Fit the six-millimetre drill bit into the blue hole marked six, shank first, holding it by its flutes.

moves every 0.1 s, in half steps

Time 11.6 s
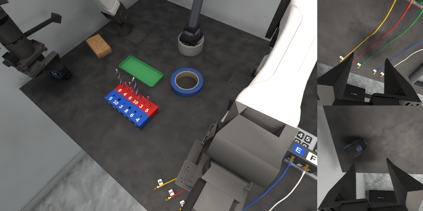C558 R405617364503600501582498443075 L526619281499600502583501444075

L500500500500500500485
L492498508500510502500
L479496519498524504463
L466496535498540506500
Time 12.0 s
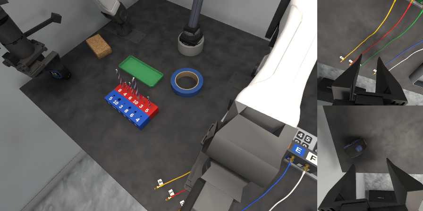C558 R405617364503600501582498443075 L525619282499600502582502443038

L454496548498554508482
L445494562496562508500
L443488566496566510500
L441484569495566512500
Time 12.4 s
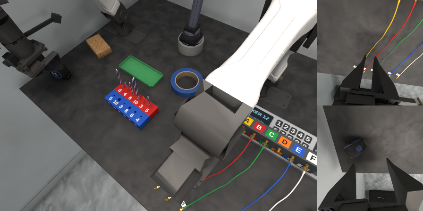C558 R405617364503600501582498443075 L518620290499600502564502423020

L439484573498566510500
L429488577498566510500
L414496580500566508500
L402498588500566510500
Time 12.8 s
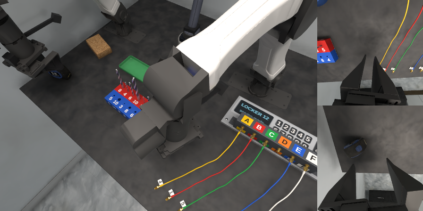C558 R405617364503600501582498443075 L508619301498600502539503408020

L392498595500564510500
L388498593499560512500
L392500583497552512500
L415506564500540510500
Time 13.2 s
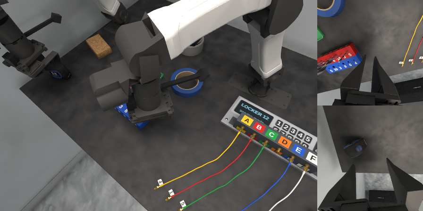C558 R405617364503600501582498443075 L494618316495600502511503401020

L446508540
L467508517
hold
hold
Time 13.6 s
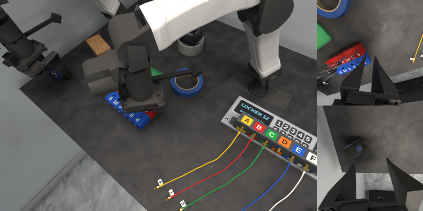C558 R405617364503600501582498443075 L491619320494600503505503400020

L483480515498514502500
L482456535496526502500
L475442557494538500500
L467438577494548498500
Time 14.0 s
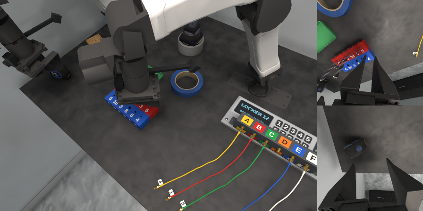C558 R405617364503600501582498443075 L488614324491600501496501400020

L455442578494552502500
L443452570492550508500
L433468561492548510500
L427480557489548512500
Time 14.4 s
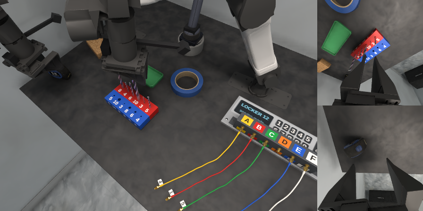C558 R405617364503600501582498443075 L479605335484599501474497403020

L427496561490550510500
L437516563490552504500
L465550561491550488500
L494576552493546474500
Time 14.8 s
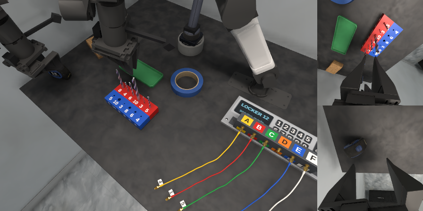C558 R405617364503600501582498443075 L471606345482598502454493412020

L511584534493538468500
L519578519493528470500
L524560507495520474500
hold
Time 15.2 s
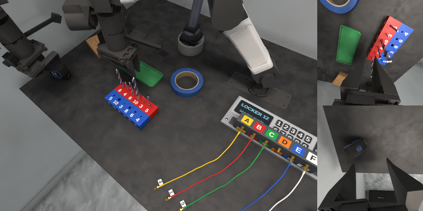C558 R405617364503600501582498443075 L472614349492600502443498418020

hold
hold
L494512490500504496500
L481506481504500502500
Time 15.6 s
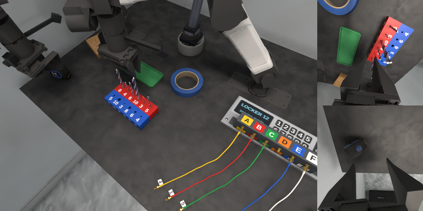C558 R405617364503600501582498443075 L472615348493600503442498418020

L463506472506500508500
L449506468507502512500
L457510466507502514500
L471516471507504514500
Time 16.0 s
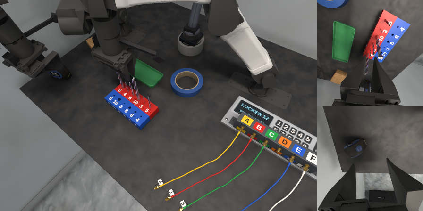C558 R405617364503600501582498443075 L468614344488599504443496418020

L485528481
L492536490
L496524496
L490504498
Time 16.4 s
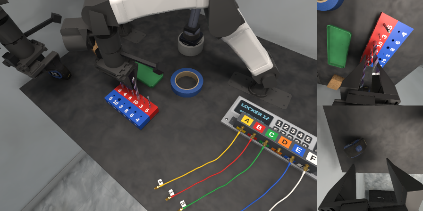C558 R405617364503600501582498443075 L468622343491599506442499418020

hold
hold
hold
hold
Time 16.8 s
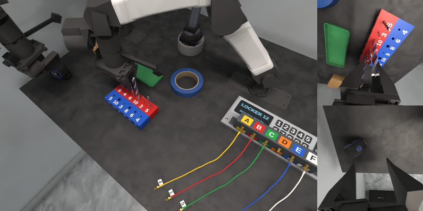C558 R405617364503600501582498443075 L467622343487599506442497419020

hold
hold
L498482498502502508480
hold
hold
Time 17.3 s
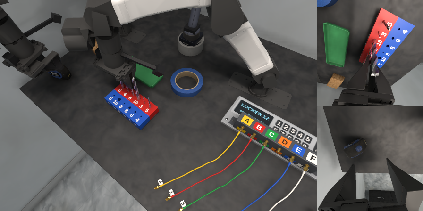C558 R405617364503600501582498443075 L467622343487599506442497419006

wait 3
L498488498502502502500
L498490498500504498500
L498482498
L498472498
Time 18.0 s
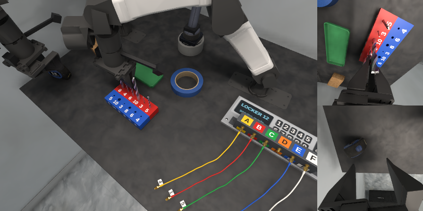C558 R405617364503600501582498443075 L467621343487599506442497419005

L498466498
L496468496
L493474488502502498500
L485478475502500502500
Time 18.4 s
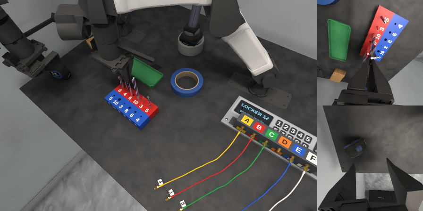C558 R405617364503600501582498443075 L466615342484599506442495419005

L486470449502500508500
L493464426501500512500
L508480416502502506500
L523500421502502498500
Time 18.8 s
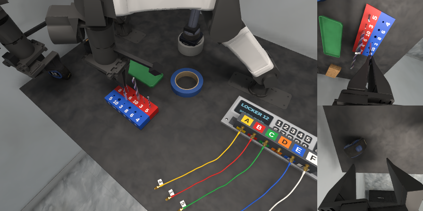C558 R405617364503600501582498443075 L464611333480598505444493417005

L529506441
L530508463502506496500
L525504483
hold
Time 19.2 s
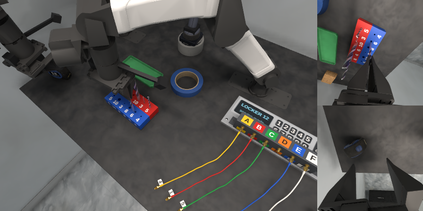C558 R405617364503600501582498443075 L469615327486599506444497417005

hold
hold
L494472498499504512500
hold
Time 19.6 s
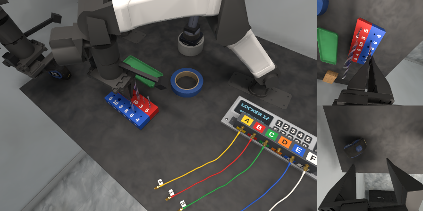C558 R405617364503600501582498443075 L469615327485599506443496418005

L498480498500500508500
L502486496498490504500
L504492494494478500500
L504492494494476500500
hold
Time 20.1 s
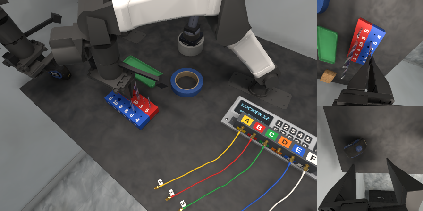C558 R405617364503600501582498443075 L469615327486599504447496415005

L502492494
hold
hold
L500492496496490502500
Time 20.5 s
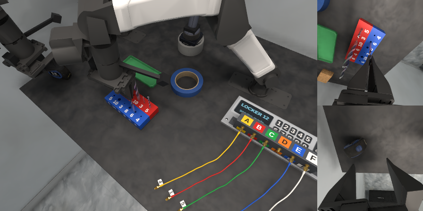C558 R405617364503600501582498443075 L469615327486599503450495414005

L502492496496488502500
L502492496496488502500
hold
hold
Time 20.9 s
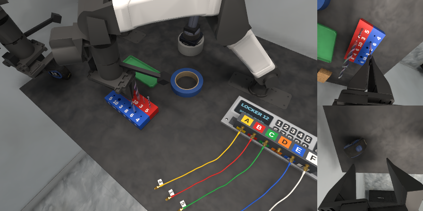C558 R405617364503600501582498443075 L470615327486599502453495412005

L500504500500494498500
L498514502502496496500
L498520502
L498524502502496494500
L498526500
L498530500502496492500
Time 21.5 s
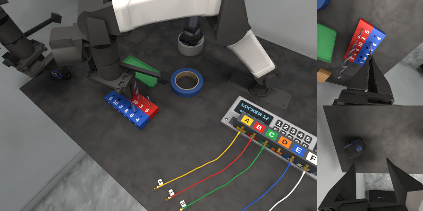C558 R405617364503600501582498443075 L470615327486599502453496412005

L498532500
L498532500502498492500
hold
hold
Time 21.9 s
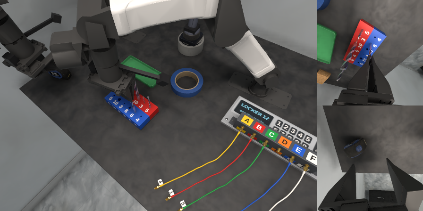C558 R405617364503600501582498443075 L470617327488599503453497412005

L500522500
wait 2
L500510500502500502500
L500502500504504508500
L502508498504504510500
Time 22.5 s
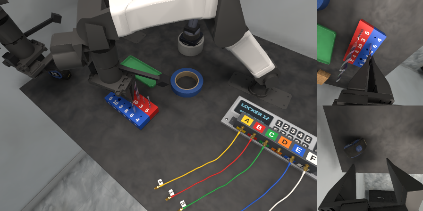C558 R405617364503600501582498443075 L470618327488599503453497412005

L502508498503504512500
L500502498
L498498500
L498496500
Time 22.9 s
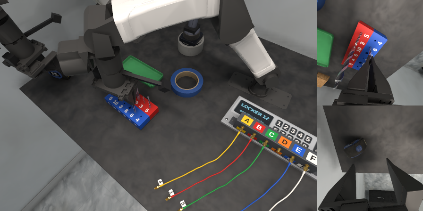C558 R405617364503600501582498443075 L470622326487599503453497412005

hold
hold
L498490500504502506515
hold
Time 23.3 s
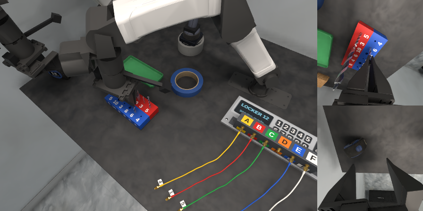C558 R405617364503600501582498443075 L470623326486599503453496412016

L498490500
hold
L498488498
L498484496502502502500
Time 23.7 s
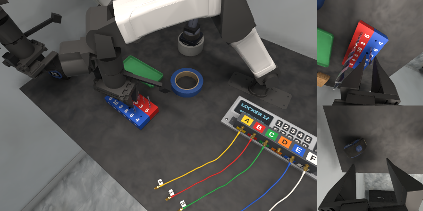C558 R405617364503600501582498443075 L470623327486599504453497412020

L498474494500502498500
L502450492500502502500
L505426488500502506500
L513418487500502508500
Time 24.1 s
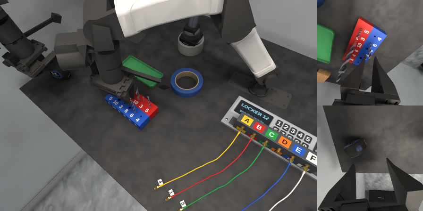C558 R405617364503600501582498443075 L469617326483598504453495412020

L529416483500502506540
L555424470500502502540
L580434455502502498540
L588442448502502498529
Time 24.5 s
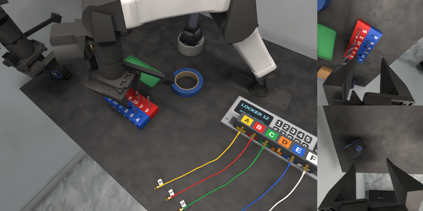C558 R405617364503600501582498443075 L472610323482598503453494412063

L586456450
L566472467
hold
hold
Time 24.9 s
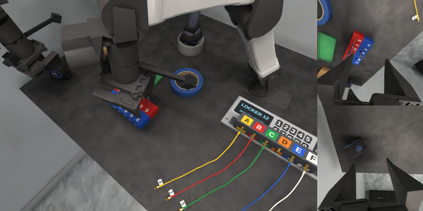C558 R405617364503600501582498443075 L482605316483599502454494411075

hold
L512492507
hold
hold
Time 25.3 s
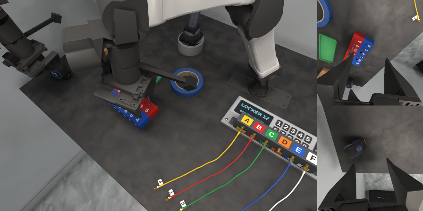C558 R405617364503600501582498443075 L482606316484599503453495412075

hold
hold
L510488506502504502500
hold
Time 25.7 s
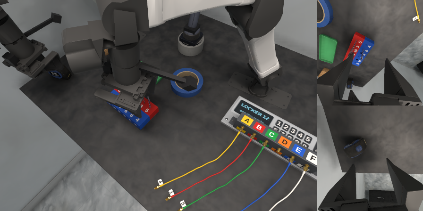C558 R405617364503600501582498443075 L482606316484599503453495412075

hold
hold
hold
hold
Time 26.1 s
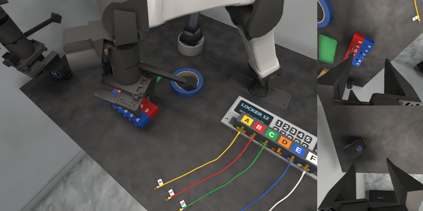C558 R405617364503600501582498443075 L482606316484599503453495412075

done
